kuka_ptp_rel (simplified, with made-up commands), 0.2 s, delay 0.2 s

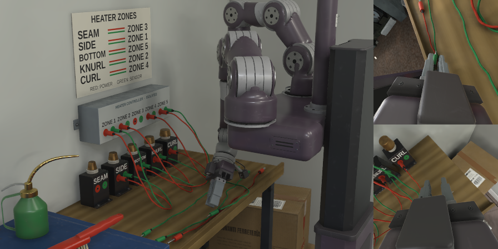R joints 12 35 44 121 12 -64 6, 389 -302 153, 62 -32 -72, -46 -89 -1, 28. L joints -54 70 19 94 151 -41 -46, 235 67 41, -9 67 -74, 75 -44 -50, 15. Torso joints 870. Base. Camera -485 1351 680, 52 -82 -26, -85 -53 -1

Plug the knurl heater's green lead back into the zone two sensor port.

L: PTP_REL {A1 -0.41, A2 0.87, A3 0.18, A4 -0.60, A5 0.18, A6 0.39, A7 0.30}
